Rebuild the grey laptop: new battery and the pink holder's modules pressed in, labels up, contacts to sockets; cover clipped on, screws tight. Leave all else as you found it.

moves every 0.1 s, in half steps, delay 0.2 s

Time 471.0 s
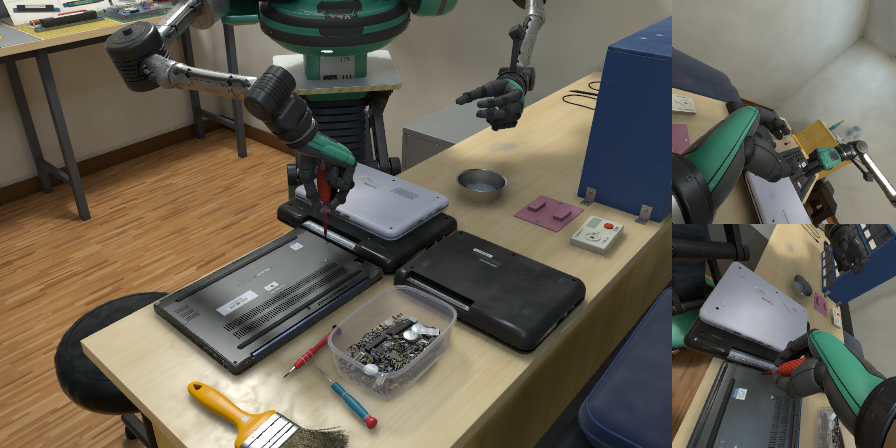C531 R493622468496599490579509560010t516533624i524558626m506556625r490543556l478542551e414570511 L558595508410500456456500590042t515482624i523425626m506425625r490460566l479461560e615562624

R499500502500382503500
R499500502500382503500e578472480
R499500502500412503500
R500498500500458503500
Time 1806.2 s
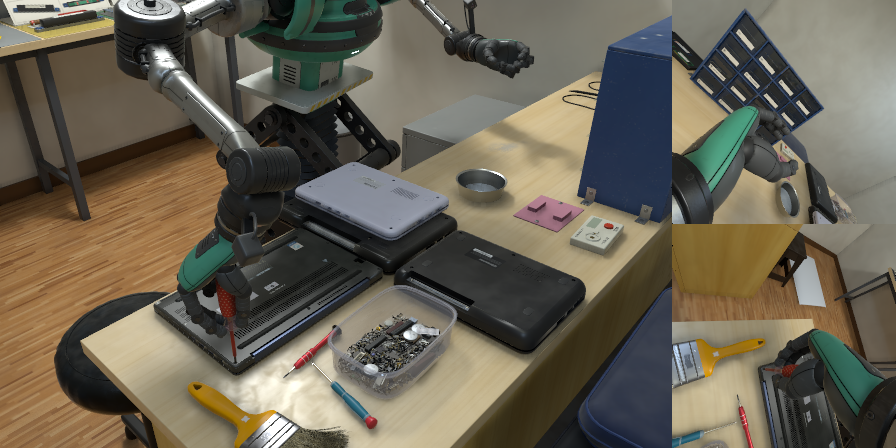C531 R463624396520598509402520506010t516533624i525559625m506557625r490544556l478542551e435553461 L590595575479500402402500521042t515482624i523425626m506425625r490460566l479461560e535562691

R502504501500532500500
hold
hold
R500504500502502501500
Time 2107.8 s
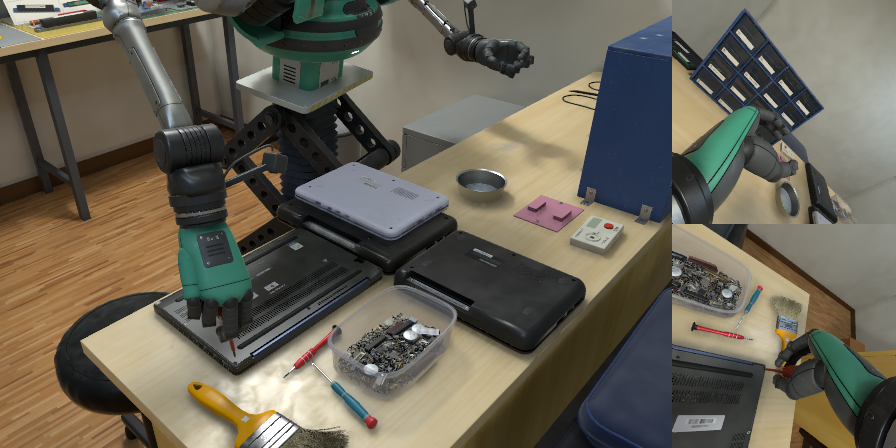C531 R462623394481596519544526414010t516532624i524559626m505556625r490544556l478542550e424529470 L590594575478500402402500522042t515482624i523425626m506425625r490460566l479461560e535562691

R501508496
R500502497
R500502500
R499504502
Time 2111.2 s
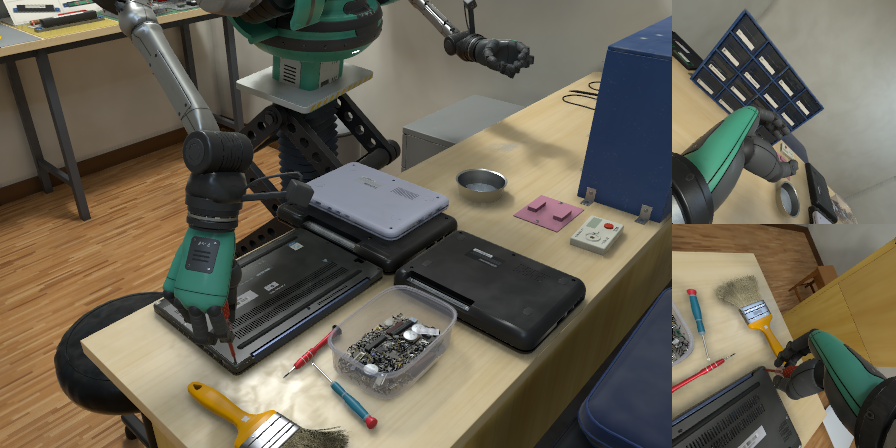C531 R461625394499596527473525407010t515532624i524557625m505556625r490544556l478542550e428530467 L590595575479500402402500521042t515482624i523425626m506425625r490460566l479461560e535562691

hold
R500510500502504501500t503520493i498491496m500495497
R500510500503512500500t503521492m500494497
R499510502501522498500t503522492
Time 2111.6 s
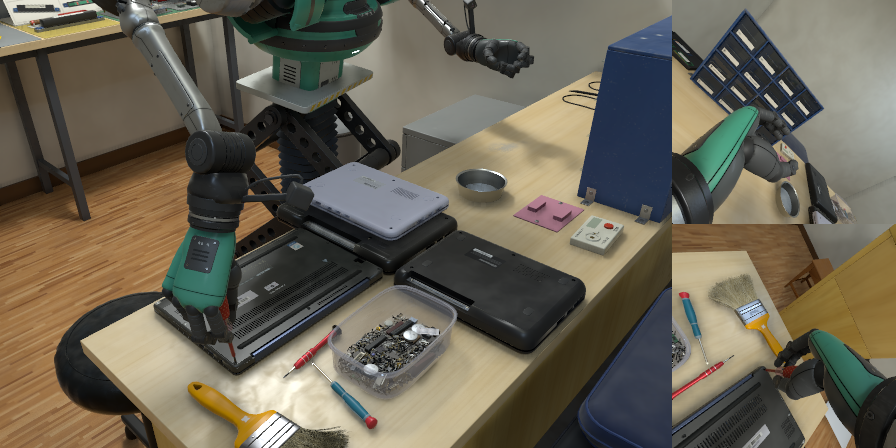C531 R461625394500596526470525408010t515532624i524557625m506556625r490544556l478542550e428530467 L590595575479500402402500521042t515482624i523425626m506425625r490460566l479461560e535562691

R499512502500528500500i497490496
R500512503500528500500
R502512501500518500500
hold
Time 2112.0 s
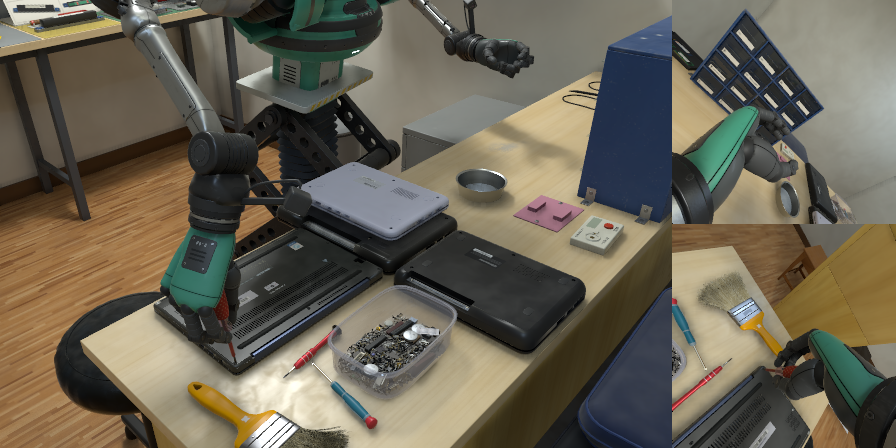C531 R461625394504596527458526413010t515532624i524557625m506556624r490544556l478542550e429531466 L590594575479500402402500521042t515482624i523425626m506425625r490460566l479461560e535562691

hold
R500512500
R500512500500502500500
R499512502502512501500
R499512502502522501500
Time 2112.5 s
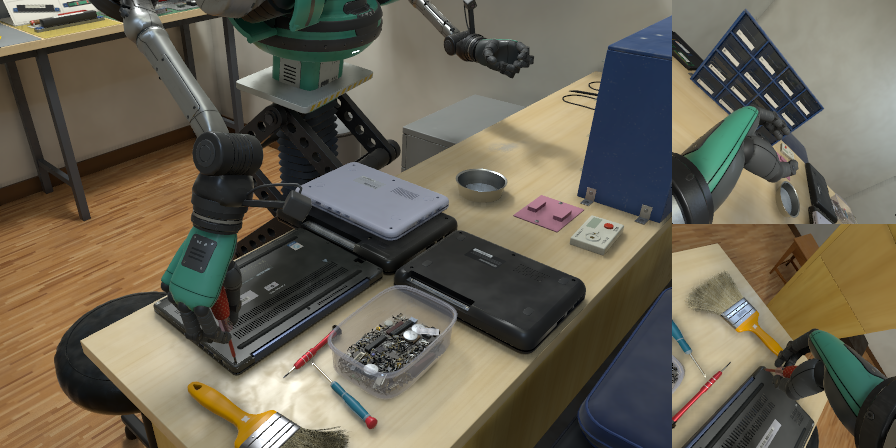C531 R461625394506596526451526417010t515532624i524557625m506556624r490544556l478542550e429532466 L590595575479500402402500521042t515482624i523425626m506425625r490460566l479461560e535562691

R497512503500528500500
R497512503500528500500
hold
R500512500502506501500
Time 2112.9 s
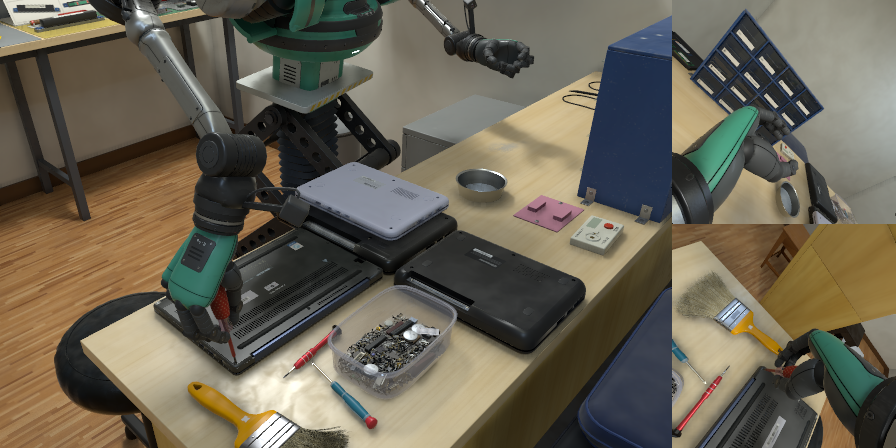C531 R461625395510596525441526424010t516532624i524557625m506556624r490544556l478542550e429532466 L590595575479500402402500521042t515482624i523425626m506425625r490460566l479461560e535562691

hold
hold
R499512502500512500500
R497512503500524500500
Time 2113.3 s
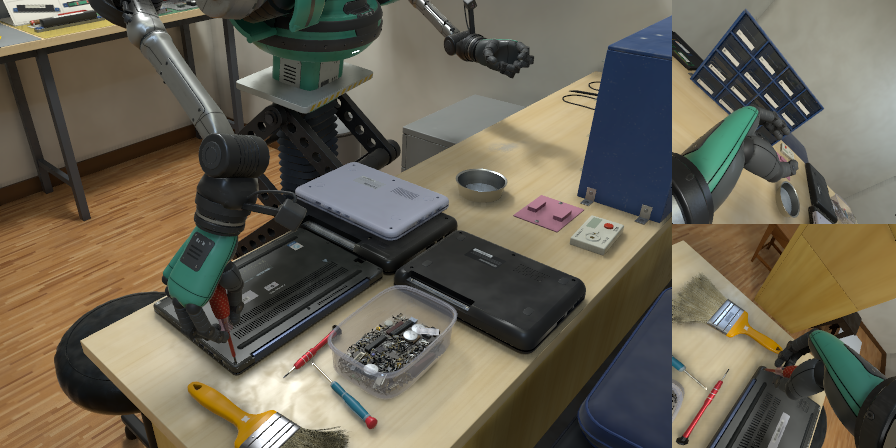C531 R461625395511596524435526429010t516532624i524558625m506556624r490544556l478542550e430533465 L590595575479500402402500521042t515482624i523425626m506425625r490460566l479461560e535562691

R497512503502528501500
R497512503502526501500
R499512502502518501500
hold
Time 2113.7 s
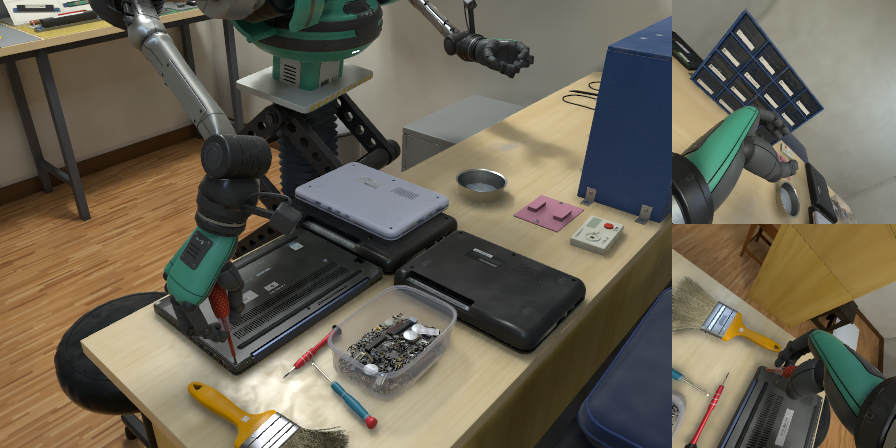C531 R461625395515596522426526438010t516532624i524558625m506556624r490544556l478542550e430535465 L590595575479500402402500521042t515482624i523425626m506425625r490460566l479461560e535562691

hold
R499504502
R499494502t502520493i498491497m499495498
R500488500
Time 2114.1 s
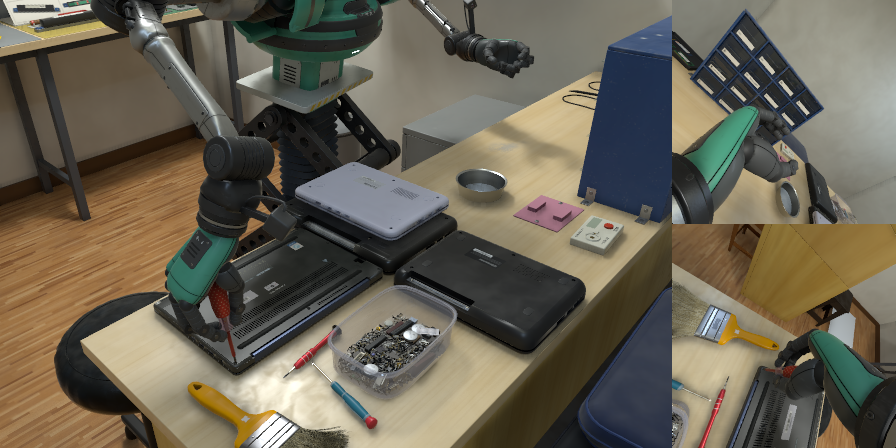C531 R461625395516596521422526444010t516532624i524558625m506556624r490544556l478542550e430536464 L590595575479500402402500521042t515482624i523425626m506425625r490460566l479461560e535562691

R500484500t502519494
Rm500495498
Rt502518494
hold
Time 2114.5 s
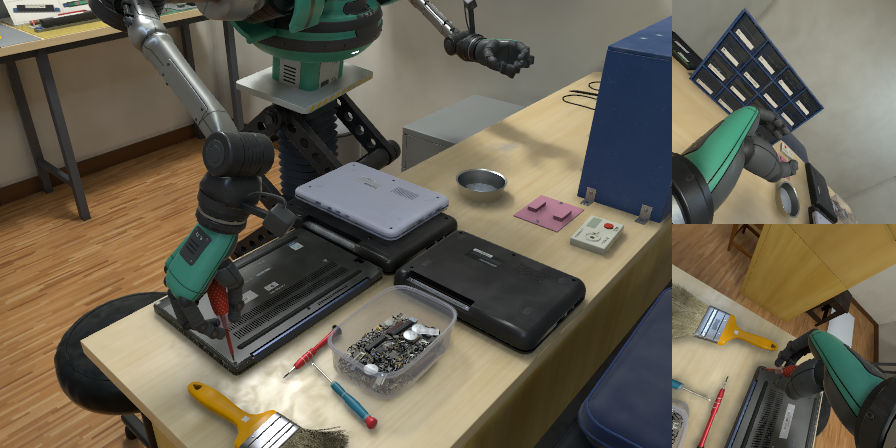C531 R461623395516596522421526444010t516533624i524558625m505556625r490544556l478542550e430534465 L590594574478500402402500522042t515482624i523425626m506425625r490460566l479461560e535562691

hold
R503498497500460500500
R505498497499422502500
R505498497499404502500t501517494i498491497m500496498e485476516
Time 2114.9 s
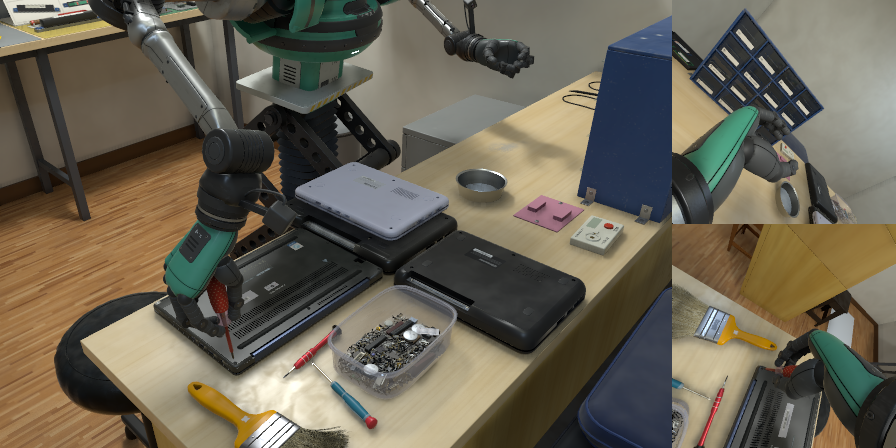C531 R461623395515596522423526442010t516533624i524559625m506556625r490544556l478542550e430534465 L590594575479500402402500521042t515482624i523425626m506425625r490460566l479461560e535562691

R508500496499402502500
R510500498499402502500
R508500499497404500500
R508500499497404500500
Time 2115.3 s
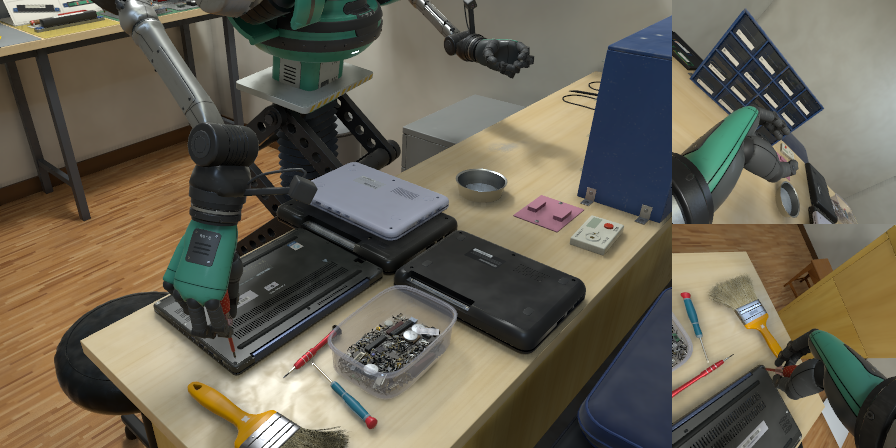C531 R462622395496596527478525406010t516533624i524559626m506557625r490544556l478542550e428529468 L590594575478500402402500522042t515482624i523425626m506425625r490460566l479461560e535562691

R506500499497410500500
R503500500497442500500
hold
R500498500500496500500
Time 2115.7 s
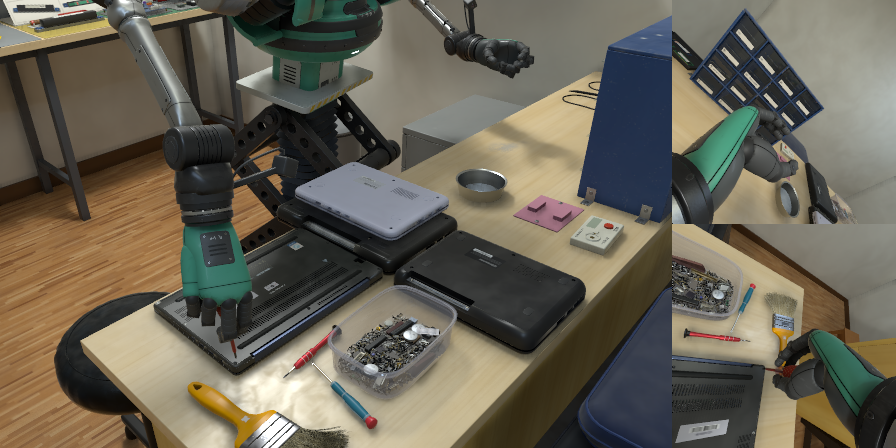C531 R463623394480596518540525412010t516533624i524559626m506557625r490544556l478542550e425528470 L590594575478500402402500522042t515482624i523425626m506425625r490460566l479461560e535562691

hold
hold
R499504502t501519493i498489496m500494498
R497508503t501521492m500494497
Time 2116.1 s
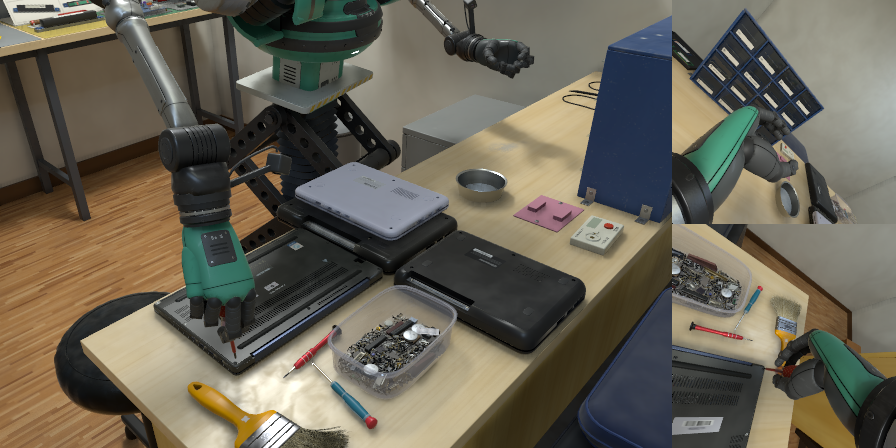C531 R463623394479596517544525414010t516533624i524559626m506557625r490544556l478542550e425528470 L590595575478500402402500522042t515482624i523425626m506425625r490460566l479461560e535562691

R497508503i498488495m500493497
hold
R500502500
R500504500i497489496
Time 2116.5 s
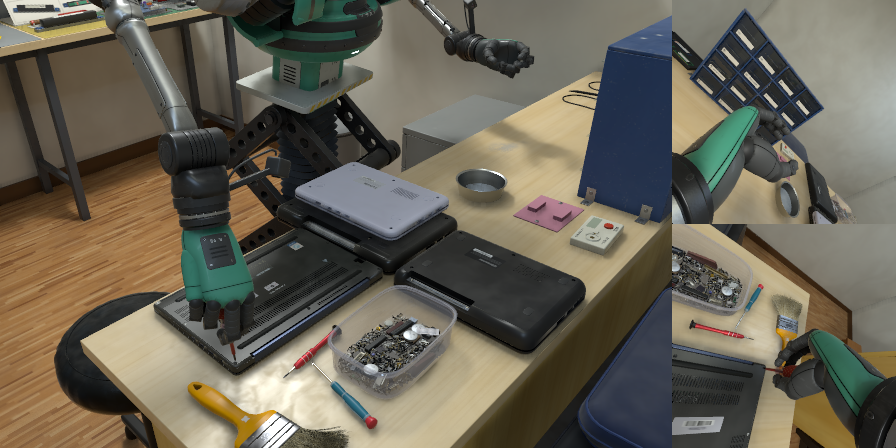C531 R462624394479596517544525414010t516533624i524558625m506556625r490544556l478542550e425528470 L590594575479500402402500521042t515482624i523425626m506425625r490460566l479461560e535562691

hold
hold
R500498500
hold
R501496498
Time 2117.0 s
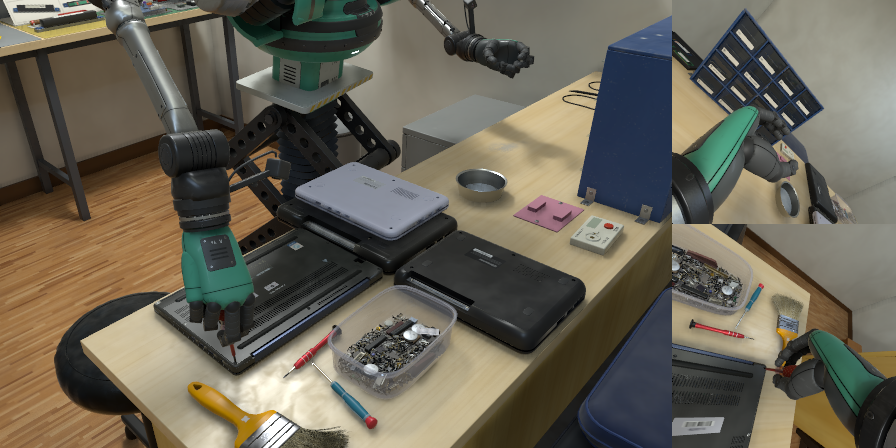C531 R462624394479596517544525414010t516533624i524559625m506556625r490544556l478542550e425529470 L590595575479500402402500521042t515482624i523425626m506425625r490460566l479461560e535562691

hold
R501500498
R500504500
hold
hold
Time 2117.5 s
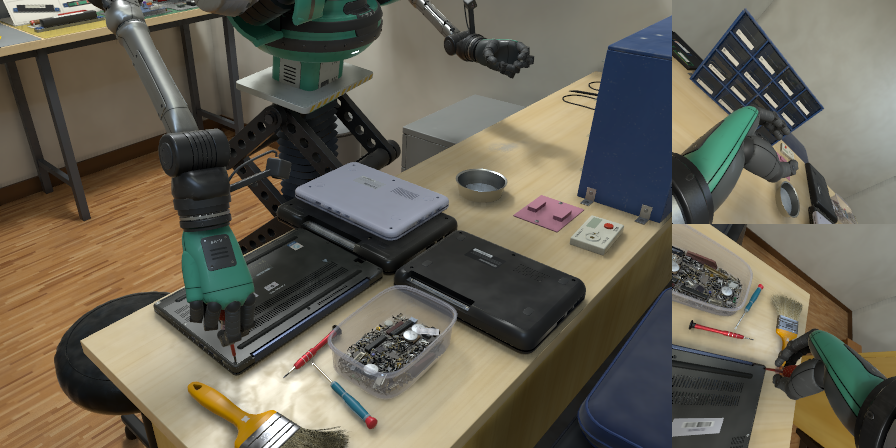C531 R462624394479596517544525414010t516533624i524559625m506556625r490544556l478542550e425529470 L590594575479500402402500521042t515482624i523425626m506425625r490460566l479461560e535562691

R498508499500512500500t500521493
R498512499500522500500
R497512500500516500500
hold
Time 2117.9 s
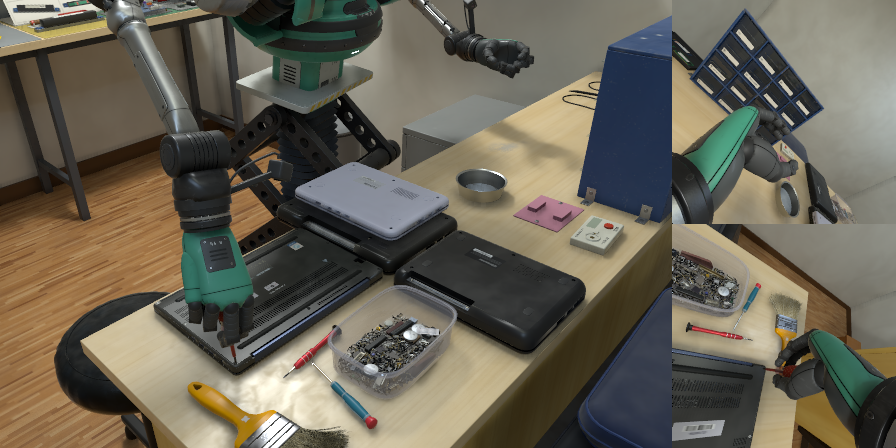C531 R462625394481596518539524411010t516533624i524558625m506556625r490544556l478542550e425529470 L590594575479500402402500521042t515482624i523425626m506425625r490460566l479461560e535562691

hold
hold
R499512502502510501500
R499512502502520501500
R499512502502524501500
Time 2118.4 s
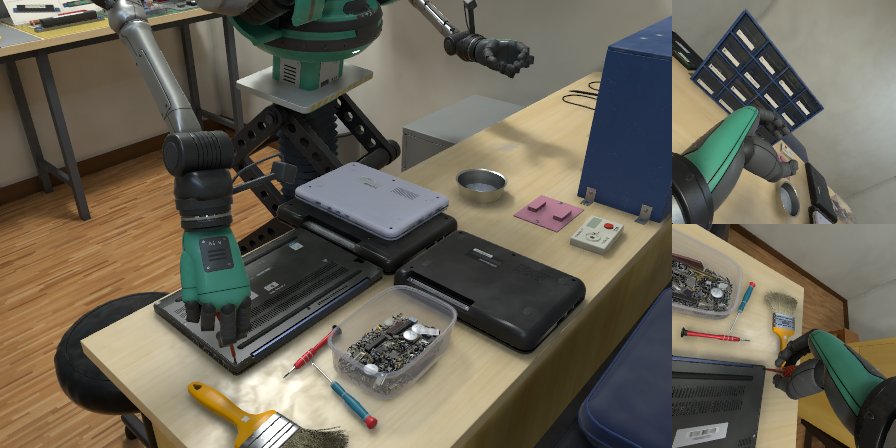C531 R462625394482597518535524409010t516533624i524558625m506556625r490544556l478542550e425529469 L590595575479500402402500521042t515482624i523425626m506425625r490460566l479461560e535562691

R499512502502522501500
R499512502500514500500
hold
hold
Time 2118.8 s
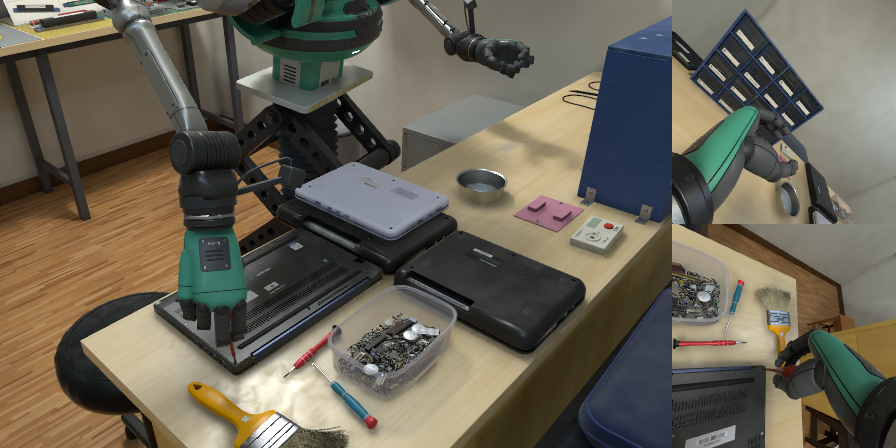C531 R462625394484596521521524405010t515533624i524558625m506556625r490544556l478542550e426528469 L590595575478500402402500522042t515482624i523425626m506425625r490460566l479461560e535562691

hold
R499514502502510501500
R499514502502520501500
R497514503503524500500
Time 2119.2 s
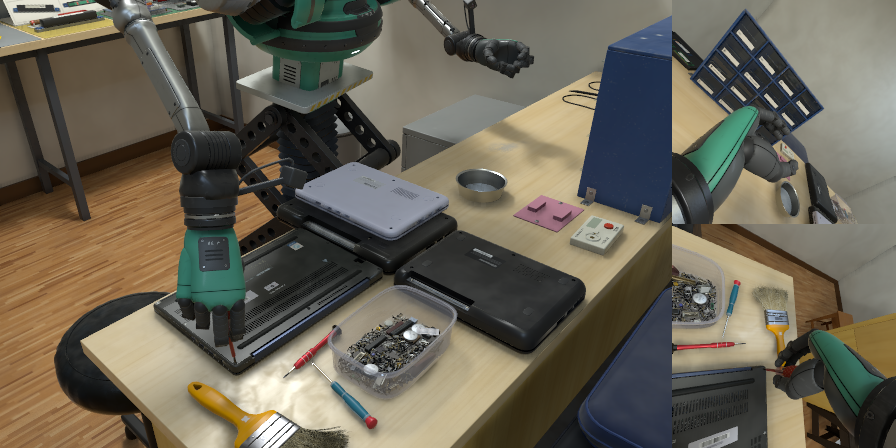C531 R462625394485597521518524404010t515532624i523558625m506556625r490544556l478542550e426528469 L590595575479500402402500521042t515482624i523425626m506425625r490460566l479461560e535562691

R497514503503522500500
R497514503502514501500
hold
hold
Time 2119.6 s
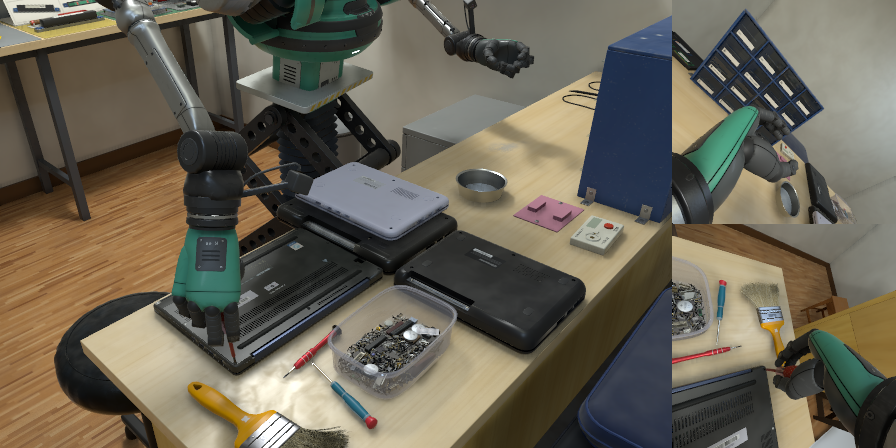C531 R462625394489597523503524403010t515533624i523558625m506556625r490544556l478542550e427528468 L590595575479500402402500521042t515482624i523425626m506425625r490460566l479461560e535562691

R499514502503510500500
R499514502503520500500
R497514503502524501500
R497514503502524501500
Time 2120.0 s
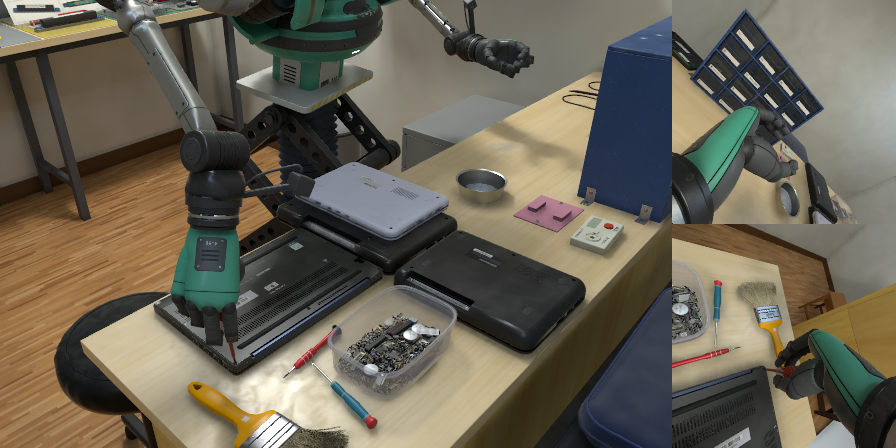C531 R462625394490597524497524403010t515533624i523558625m506556625r490544556l478542550e427529468 L590595575479500402402500521042t515482624i523425626m506425625r490460566l479461560e535562691

hold
R500514503502506501500
hold
hold
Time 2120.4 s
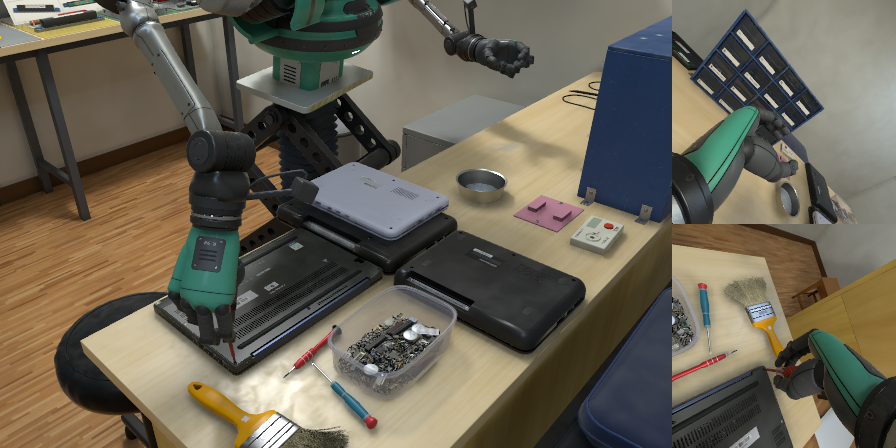C531 R462625394493597525485524404010t514532624i523558625m506556625r490544556l478542550e428529467 L590595575479500402402500521042t515482624i523425626m506425625r490460566l479461560e535562691

R500512503503488500500
R500510503503476500500
R500508503500472500500
R500508503500470500500t503522492
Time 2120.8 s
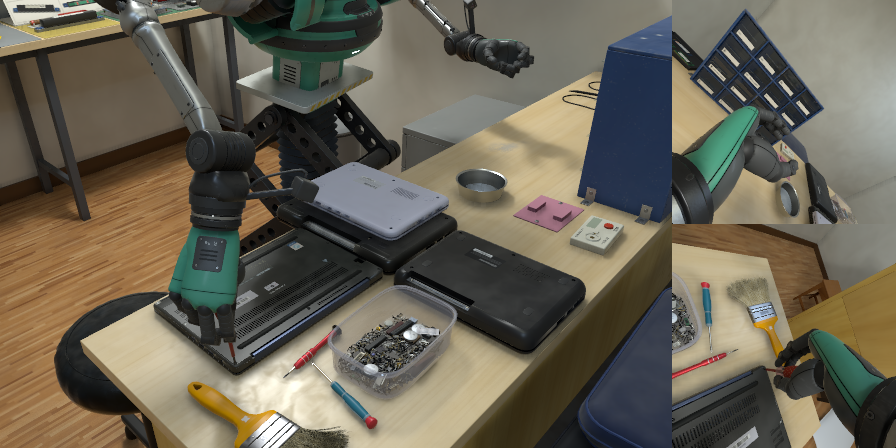C531 R462625394492596525488524404010t514533624i523558625m506556625r490544556l478542550e428529468 L590595575479500402402500521042t515482624i523425626m506425625r490460566l479461560e535562691

R500506503500470500500
R500504503500472500500
R500504503500482500500
hold
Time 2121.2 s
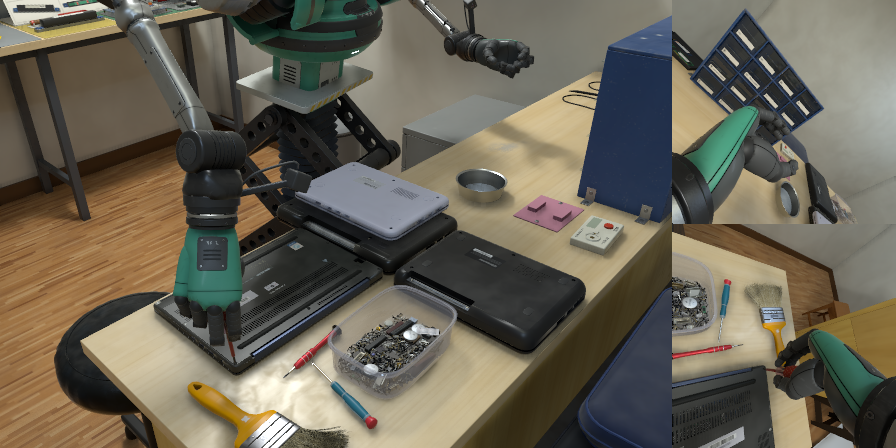C531 R462625394486597522511524403010t514533624i524558625m506556625r490544556l478542550e427528469 L590595575479500402402500521042t515482624i523425626m506425625r490460566l479461560e535562691

hold
R499500502
R499494502503500500500t503520493i498490497m500494498
R500490500m500495498
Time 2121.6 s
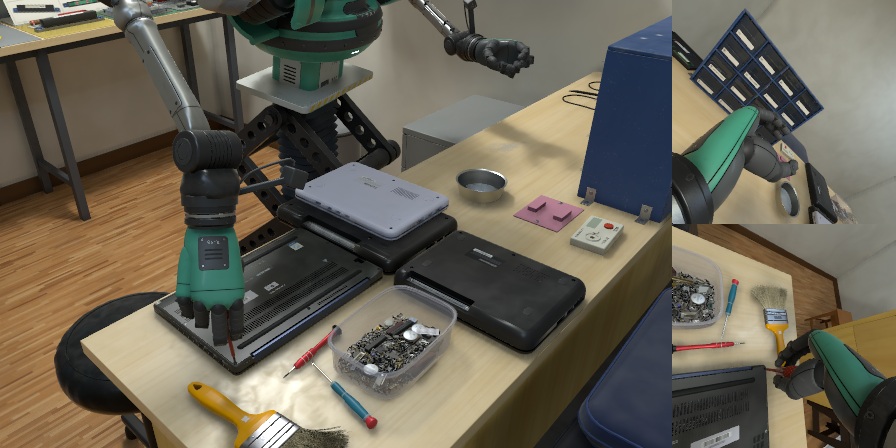C531 R462624394485597521516524404010t515533624i524558625m506556625r490544556l478542550e427527469 L590594575478500402402500522042t515482624i523425626m506425625r490460566l479461560e535562691

R498486499t502519494
R500490500t502518494i498490496
hold
hold
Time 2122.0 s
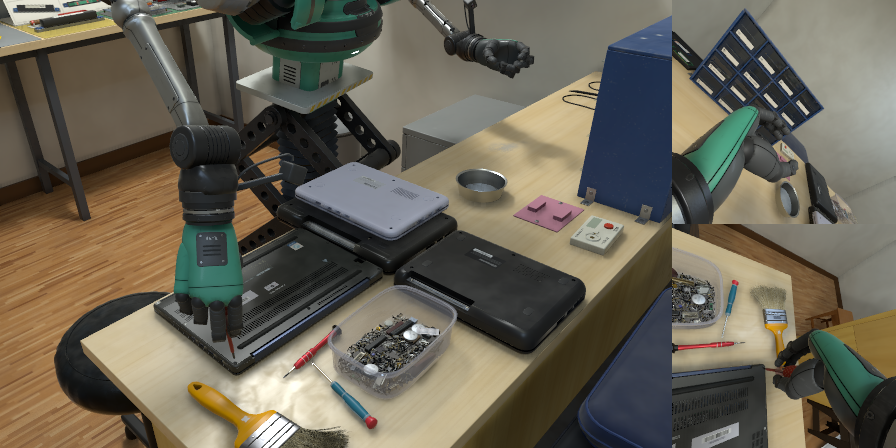C531 R462623395485596522516525404010t516533624i524558626m506556625r490544556l478542550e426527469 L590594575478500402402500522042t515482624i523425626m506425625r490460566l479461560e535562691

hold
R501502498500484500500
R501504498500468500500
R501504498499462502500t501517494i498491497
R501504498497464500500
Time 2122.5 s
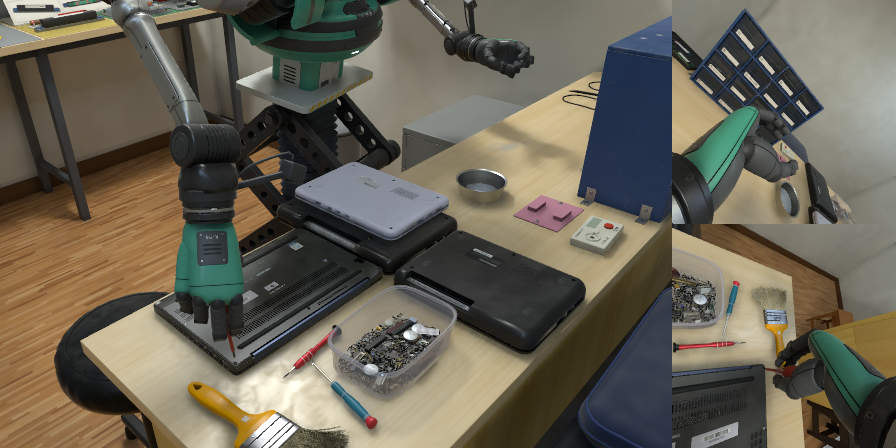C531 R462623394484596522520525405010t516533624i524558625m506556625r490544556l478542550e426527470 L590594575479500402402500521042t515482624i523425626m506425625r490460566l479461560e535562691

R503502500498478499500
hold
R500500500
hold
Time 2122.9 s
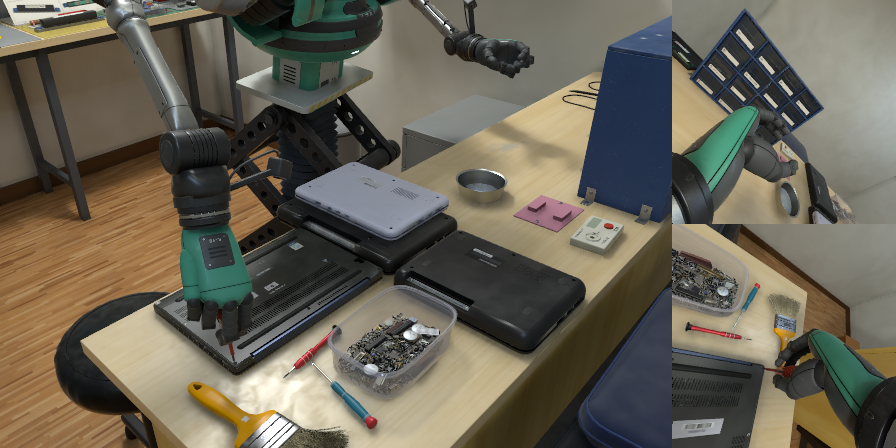C531 R462624394480596517542524412010t516533624i523559625m506556625r490544556l478542550e425528470 L590594575479500402402500521042t515482624i523425626m506425625r490460566l479461560e535562691

Rt501519493i498490496
R500502500t501521492i498489496m500494497
R499506502
Rm500493497
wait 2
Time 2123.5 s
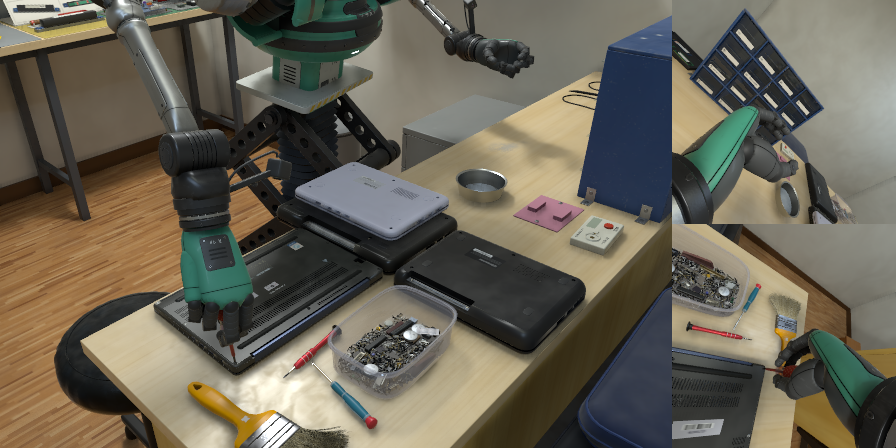C531 R462624394480596517542524412010t516533624i524559625m506556625r490544556l478542550e425528470 L590594575479500402402500521042t515482624i523425626m506425625r490460566l479461560e535562691

R500498500
hold
hold
R502498501
R502500501
R500502500
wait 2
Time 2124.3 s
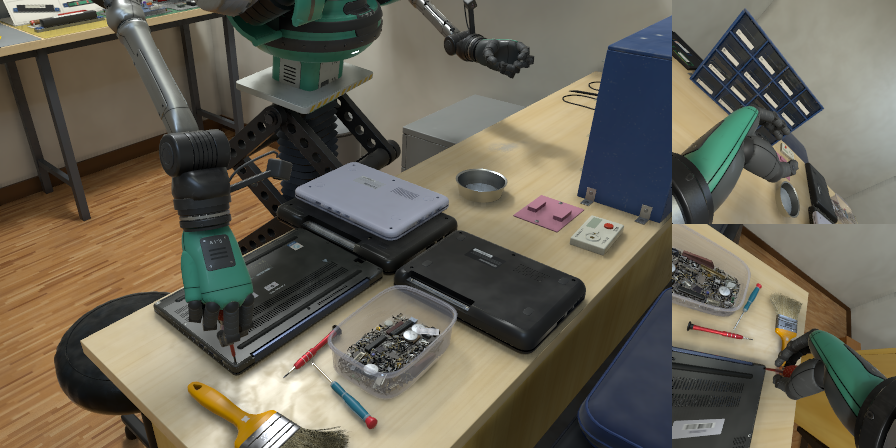C531 R462624394480596517542524412010t516533624i524559625m506556625r490544556l478542550e425528470 L590594575479500402402500521042t515482624i523425626m506425625r490460566l479461560e535562691

R500508500502510501500
R500514500502520501500
R499514502500518500500
hold
hold
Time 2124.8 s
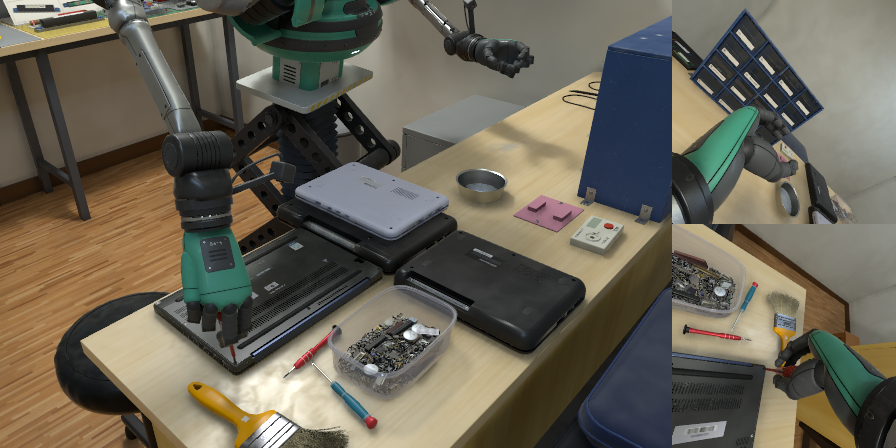C531 R462625394481596518536524410010t515532624i524558625m506556625r490544556l478542550e426528469 L590594575479500402402500521042t515482624i523425626m506425625r490460566l479461560e535562691

hold
R499514502503510500500e498510499
R499514502503518500500
R499514502502522501500
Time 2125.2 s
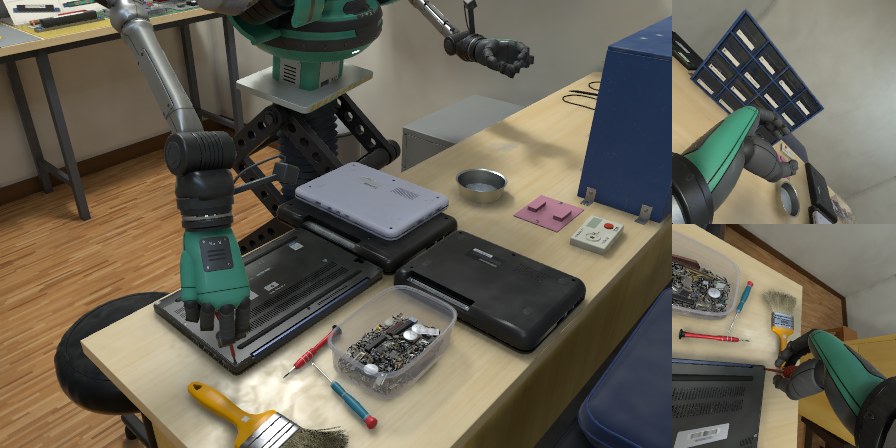C531 R462625394482597518533524408010t515532624i524558625m506556625r490544556l478542550e426528469 L590595575479500402402500521042t515482624i523425626m506425625r490460566l479461560e535562691

R500514503502522501500
R500514503502516501500
hold
hold
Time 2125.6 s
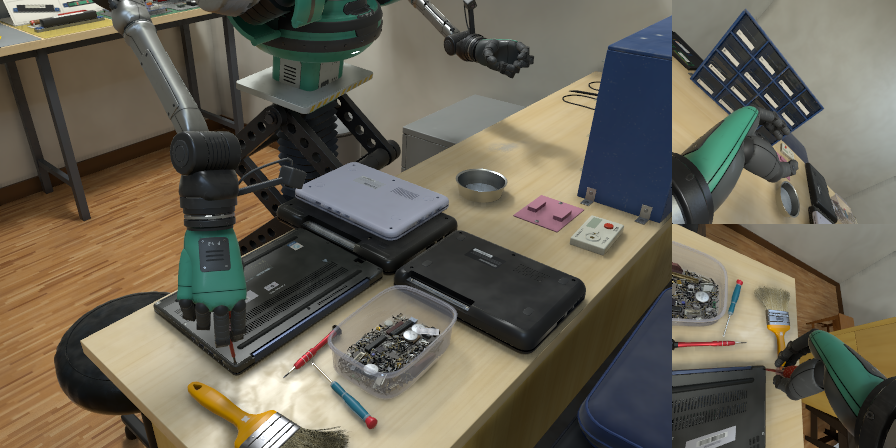C531 R462625394484597521519524405010t515532624i524558625m506556625r490544556l478542550e426529469 L590595575478500402402500522042t515482624i523425626m506425625r490460566l479461560e535562691

R499514502503510500500
R499514502503520500500
R499514504502524501500
R499514504502522501500
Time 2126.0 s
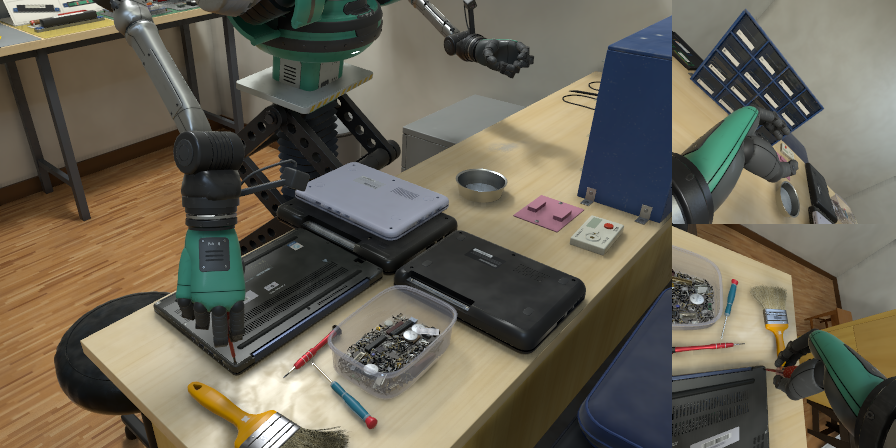C531 R462625394485596522514524404010t515532624i523558625m506556625r490544556l478542550e427529469 L590595575479500402402500521042t515482624i523425626m506425625r490460566l479461560e535562691

R500514503502514501500t504522492m500494497
hold
R500514503501502498500
hold
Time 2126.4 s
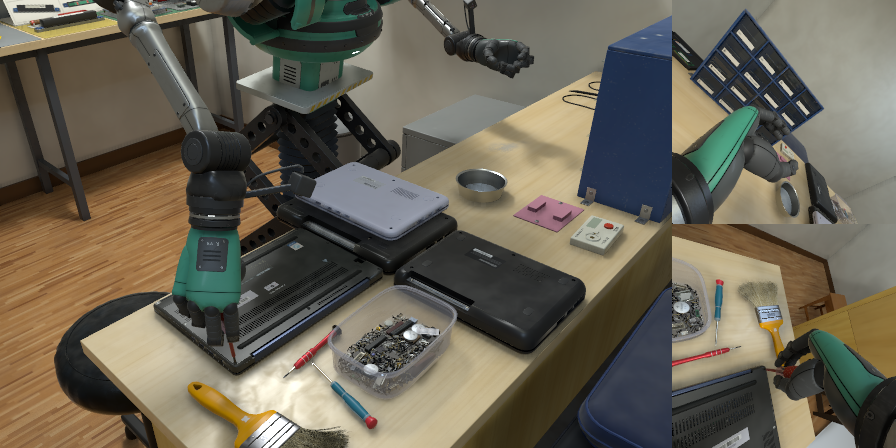C531 R462625394488596524500524403010t514532624i524558625m506556625r490544556l478542550e427529468 L590595575479500402402500521042t515482624i523425626m506425625r490460566l479461560e535562691

hold
R500514503502510501500
R499514502502520501500
R499514502503524500500
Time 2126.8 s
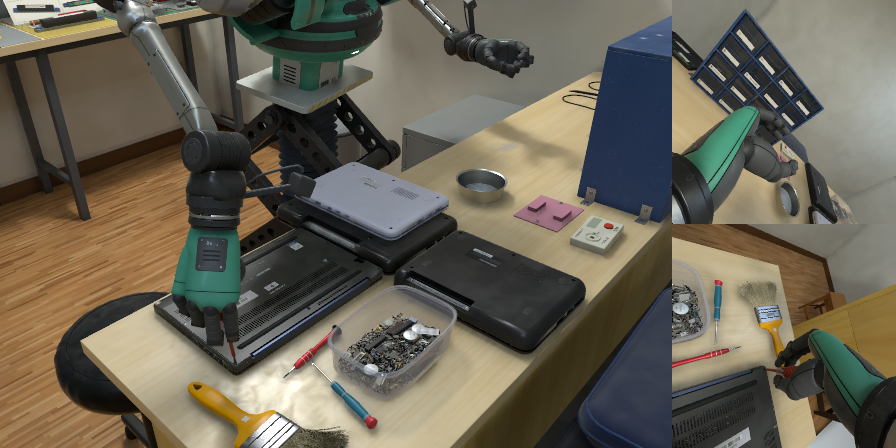C531 R462625394489597524500524403010t514532624i524558625m506556624r490544556l478542550e427529468 L590594575479500402402500521042t515482624i523425626m506425625r490460566l479461560e535562691

R500514503503524500500
R500514503
hold
R500514503500502500500
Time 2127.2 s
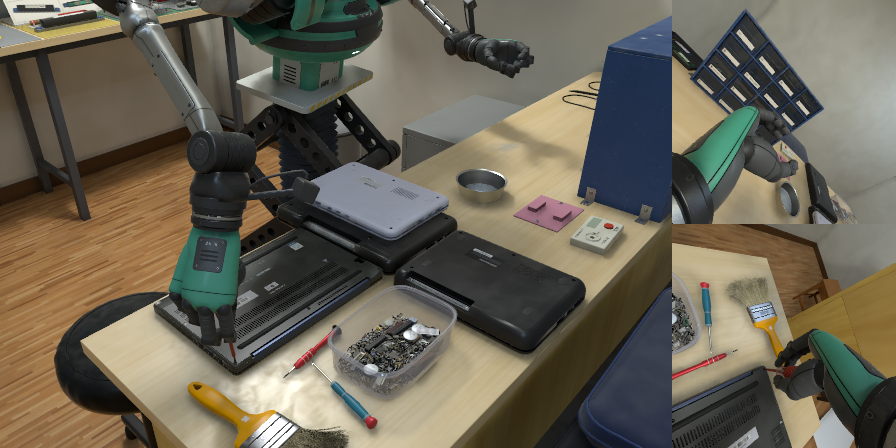C531 R462625394492596525485524404010t514532624i524558625m506556624r490544556l478542550e428530467 L590595575479500402402500521042t515482624i523425626m506425625r490460566l479461560e535562691

hold
hold
R500514503503510500500
R500514503503520500500
